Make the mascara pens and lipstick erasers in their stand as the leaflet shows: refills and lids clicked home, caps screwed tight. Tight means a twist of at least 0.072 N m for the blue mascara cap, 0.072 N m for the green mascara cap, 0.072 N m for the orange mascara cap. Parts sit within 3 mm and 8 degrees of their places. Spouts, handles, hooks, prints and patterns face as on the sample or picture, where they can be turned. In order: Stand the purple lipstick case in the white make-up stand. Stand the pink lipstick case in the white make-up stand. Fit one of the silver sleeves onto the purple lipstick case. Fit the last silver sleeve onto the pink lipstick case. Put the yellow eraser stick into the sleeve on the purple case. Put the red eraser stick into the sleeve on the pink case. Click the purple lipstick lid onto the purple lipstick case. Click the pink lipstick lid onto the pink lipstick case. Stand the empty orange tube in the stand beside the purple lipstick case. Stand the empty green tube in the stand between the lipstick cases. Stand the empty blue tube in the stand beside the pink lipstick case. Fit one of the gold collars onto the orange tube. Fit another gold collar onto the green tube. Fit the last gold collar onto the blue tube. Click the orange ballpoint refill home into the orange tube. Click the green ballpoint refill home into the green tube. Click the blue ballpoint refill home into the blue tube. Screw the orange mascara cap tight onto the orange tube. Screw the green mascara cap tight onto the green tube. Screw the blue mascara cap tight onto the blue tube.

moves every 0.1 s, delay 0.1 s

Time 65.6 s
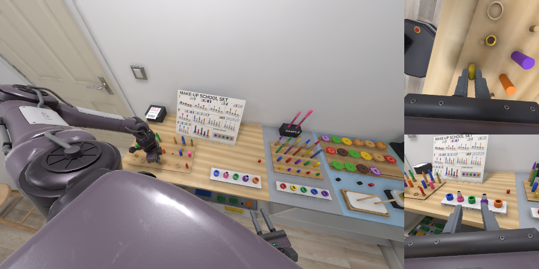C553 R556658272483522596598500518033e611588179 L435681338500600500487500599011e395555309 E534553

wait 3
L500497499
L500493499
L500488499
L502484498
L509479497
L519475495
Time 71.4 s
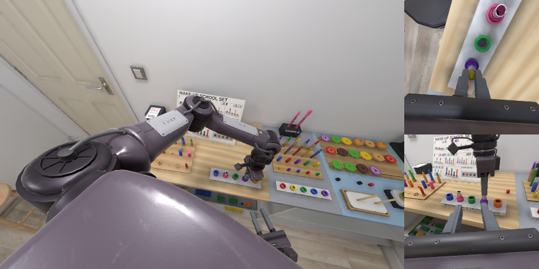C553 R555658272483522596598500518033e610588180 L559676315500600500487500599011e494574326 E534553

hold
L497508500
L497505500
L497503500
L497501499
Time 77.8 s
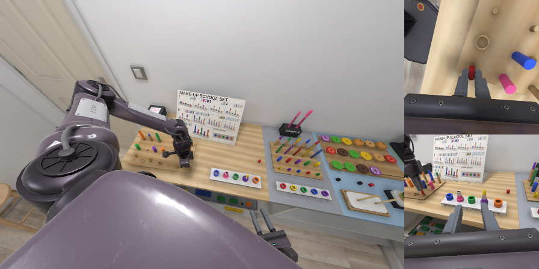C553 R555658271483522596598500518033e611588179 L477681332500600500487500599011e419565330 E534553

hold
L499497499
L499493499
L500488499
L502484499
L509480497
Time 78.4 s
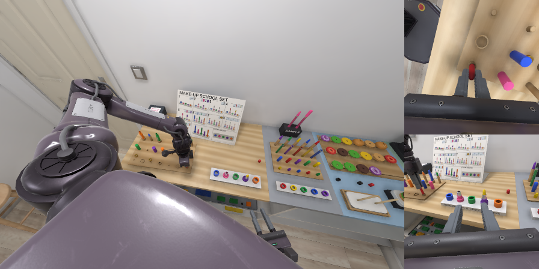C553 R555658271483522596598500518033e611588179 L477678332500600500487500599011e418563329 E534553

L520478494
L534479491e526498514
L545482488e539498519
L551484487
L552486486
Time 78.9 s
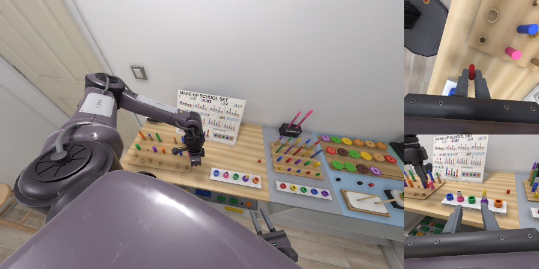C553 R555658271483522596598500518033e611588179 L494667328500600500487500599011e427562334 E534553

L552488486
L551489486
L548491487
L545494488e547502500
L537499490e539501498
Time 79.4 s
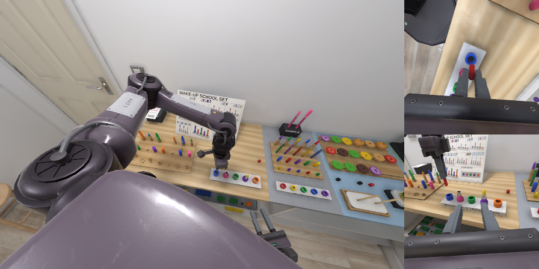C553 R555658271483522596598500518033e610588179 L522662321500600500487500599011e454564339 E534553

L528503493
L515506496
L506507498
hold
hold
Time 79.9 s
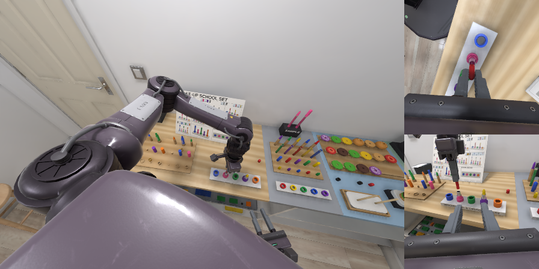C553 R555658271483522596598500518033e610588179 L532664319500600500487500599011e467566338 E534553

hold
L499500500
hold
L498504499
L498507499
L498508500
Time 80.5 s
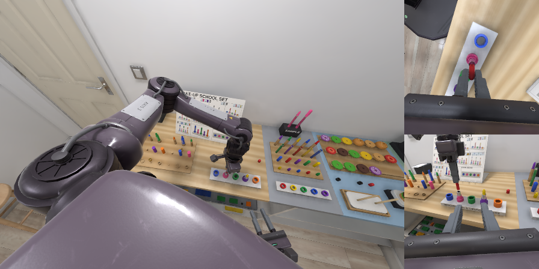C553 R555658271483522596598500518033e610588179 L532665319500600500487500599011e467567338 E534553

L499509500
L499512499
L499515499
L498516500
L498516500
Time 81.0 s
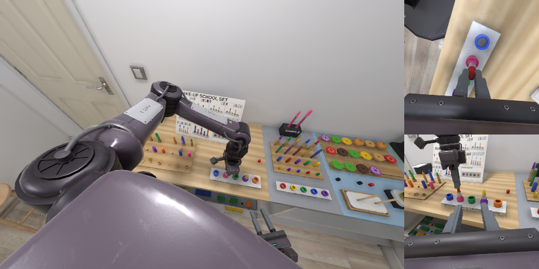C553 R555658271483522596598500518033e610588179 L533671319500600500487500599011e469570337 E534553

L499514500
L499512499
L499510499
L498510499
hold
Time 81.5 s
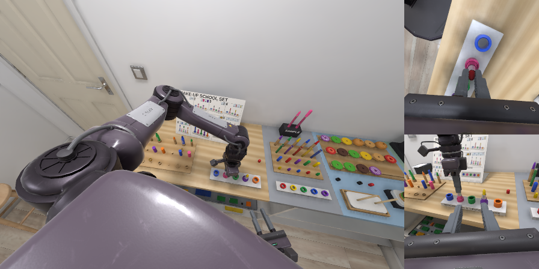C553 R555658272483522596598500518033e610588180 L533676320500600501487499599011e470573336 E534553

hold
L497507499
L497504499
L497502499
L497501499
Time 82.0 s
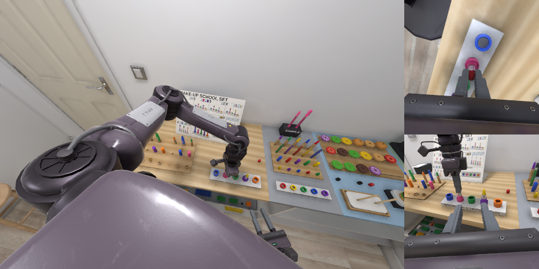C553 R555658272483522596598500518033e610588180 L533676320500600500487500599011e469573336 E534553

L497500499
hold
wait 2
L497501499500500500515
hold
hold
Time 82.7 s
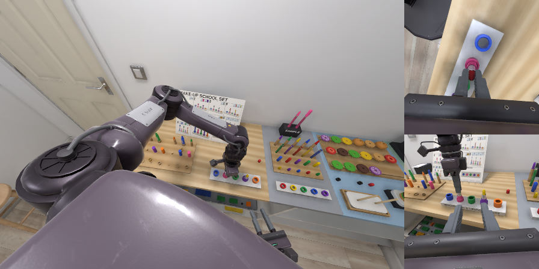C553 R555658271483522596598500518033e610588179 L533676319500600500487500599011e469573336 E534553

hold
hold
hold
L499497500
L499494500
L499489500
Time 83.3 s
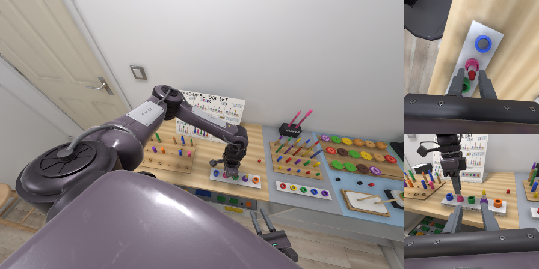C553 R555658271483522596598500518033e610588179 L532676319500600500487500599026e469573336 E534553

L499483499e501489503
L494481501500500500509
L486483505
L474488509
L462492514
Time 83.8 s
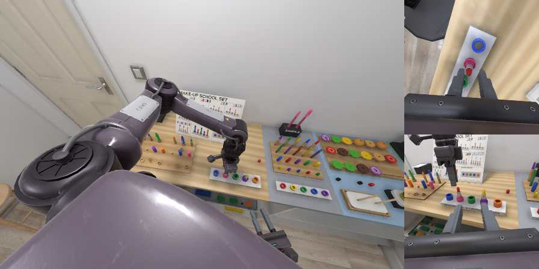C553 R555658271483522596598500518033e610588179 L528667321500600501487499599026e465568338 E534553

L453496517
L449498518
L448500519e452488496
L449500519
L450500518
